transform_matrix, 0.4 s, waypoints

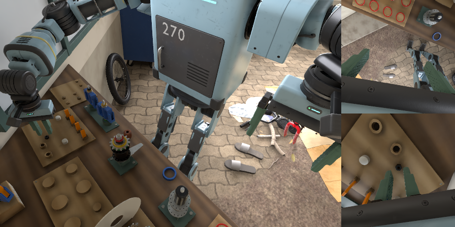R 515 -265 864, 0 1 -100, 80 -60 -1, 22. L 307 381 1149, 0 0 -100, 0 -100 0, 110. Base. Camera 626 336 1427, -60 -40 -69, -62 78 8
right matrix: 0.602 0.798 -0.003 0.515 0.798 -0.602 0.007 -0.265 0.004 -0.007 -1.000 0.864; gripper: 0.022
left matrix: 1.000 0.001 0.000 0.307 0.001 -1.000 0.000 0.381 0.000 0.000 -1.000 1.149; gripper: 0.110
base: 0.000 0.000 0.000

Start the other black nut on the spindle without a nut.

right matrix: 0.544 0.839 0.002 0.519 0.839 -0.544 0.008 -0.263 0.008 -0.003 -1.000 0.856
left matrix: 1.000 0.002 0.001 0.307 0.002 -1.000 0.000 0.380 0.001 0.000 -1.000 1.149
